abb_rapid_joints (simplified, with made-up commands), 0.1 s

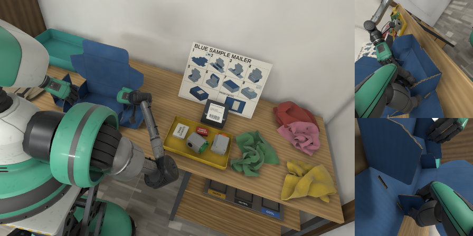R joints 22 35 -27 105 56 -53 -73, 534 -126 38, 60 -2 -80, 6 100 2, 0, tips 16 43 122, 22 56 124, 4 55 124, -12 54 121, -27 55 109. L joints 22 49 -30 120 70 -63 -62, 429 120 71, 38 -3 -92, 7 100 -1, 14, tips 15 -31 124, 21 -60 125, 4 -60 125, -13 -61 121, -28 -63 109. Torso joints 254. Base. Camera -229 -397 854, 67 1 -75, 17 -98 14
T_ROB_R: MoveAbsJ [21.8,34.9,-26.6,104.5,56.2,-52.6,-72.9], v10, fine, tool0;
T_ROB_R: g_MoveTo 0.0;
T_ROB_R: Set_thumb [16.2,43.5,122.0];
T_ROB_R: Set_index [21.7,56.4,124.1];
T_ROB_R: Set_middle [4.3,55.5,123.7];
T_ROB_R: Set_ring [-12.1,54.4,120.5];
T_ROB_R: Set_little [-26.6,54.7,109.1];
T_ROB_L: MoveAbsJ [22.4,49.1,-29.9,120.3,70.1,-63.3,-61.5], v10, fine, tool0;
T_ROB_L: g_MoveTo 13.8;
T_ROB_L: Set_thumb [15.3,-31.3,124.0];
T_ROB_L: Set_index [20.7,-60.0,125.4];
T_ROB_L: Set_middle [4.2,-60.1,125.2];
T_ROB_L: Set_ring [-12.7,-60.5,121.3];
T_ROB_L: Set_little [-27.7,-63.0,109.2];
Set_torso [254.4];
Set_base [0.0,0.0,0.0];

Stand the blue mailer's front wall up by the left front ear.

T_ROB_R: MoveAbsJ [22.2,34.5,-27.1,103.1,56.4,-52.7,-73.3], v60, fine, tool0;
T_ROB_R: Set_thumb [20.9,57.7,115.9];
T_ROB_R: Set_index [20.5,44.1,119.1];
T_ROB_R: Set_middle [4.5,52.3,122.3];
T_ROB_R: Set_ring [-12.1,53.8,120.3];
T_ROB_R: Set_little [-30.5,55.8,109.6];
T_ROB_L: MoveAbsJ [22.6,49.0,-30.0,120.1,70.2,-63.4,-61.5], v10, fine, tool0;
T_ROB_L: g_MoveTo 8.7;
T_ROB_L: Set_thumb [15.3,-33.0,123.9];
T_ROB_L: Set_index [20.7,-56.0,125.4];
T_ROB_L: Set_middle [4.2,-57.1,125.2];
T_ROB_L: Set_ring [-12.7,-57.5,121.3];
T_ROB_L: Set_little [-27.7,-59.0,109.2];
Set_base [0.0,-0.1,0.0];
